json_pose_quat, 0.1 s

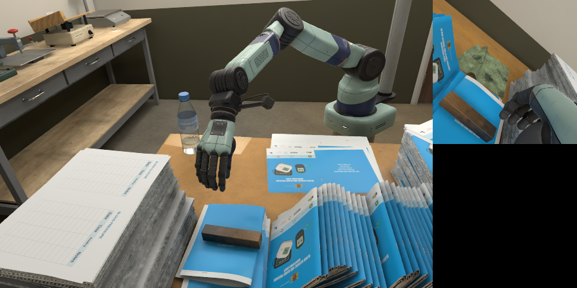R 789 213 130, 16 14 -98, 72 66 21, 48, tips 15 15 125, 21 78 126, 4 79 126, -13 79 122, -28 81 109. Camera 1079 721 592, -41 -74 -53, -85 53 -8
{"arm": {"position": [0.789, 0.213, 0.130], "rotation": [0.047, 0.403, 0.909, 0.095], "gripper": 0.048, "thumb": [0.015, 0.015, 0.125], "index": [0.021, 0.078, 0.126], "middle": [0.004, 0.079, 0.126], "ring": [-0.013, 0.079, 0.122], "little": [-0.028, 0.081, 0.109]}}

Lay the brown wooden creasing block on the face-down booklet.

{"arm": {"position": [0.746, 0.172, 0.166], "rotation": [0.043, 0.402, 0.910, 0.095]}}
